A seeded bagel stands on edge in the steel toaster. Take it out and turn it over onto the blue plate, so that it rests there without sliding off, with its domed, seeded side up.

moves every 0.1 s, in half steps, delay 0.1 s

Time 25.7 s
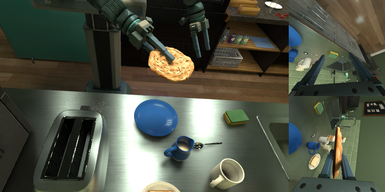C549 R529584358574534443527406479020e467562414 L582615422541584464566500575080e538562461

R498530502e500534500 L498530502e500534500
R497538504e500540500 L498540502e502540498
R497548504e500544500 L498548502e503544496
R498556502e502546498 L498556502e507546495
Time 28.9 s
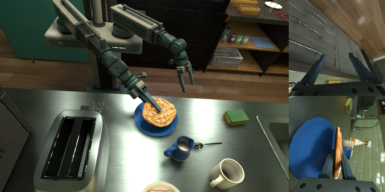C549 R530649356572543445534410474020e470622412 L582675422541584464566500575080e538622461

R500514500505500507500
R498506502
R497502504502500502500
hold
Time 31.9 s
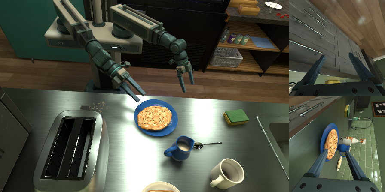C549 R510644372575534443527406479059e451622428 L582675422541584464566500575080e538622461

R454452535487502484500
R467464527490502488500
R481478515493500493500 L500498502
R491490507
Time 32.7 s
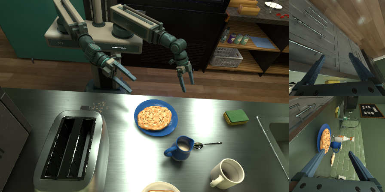C549 R501635379577521440516402487080e439622438 L582675422541584464566500575080e538622461

hold
hold
hold
hold
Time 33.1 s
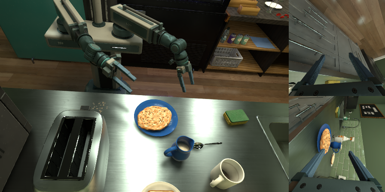C549 R501635379577521440516402487080e440622438 L582675422541584464566500575080e538622461

done
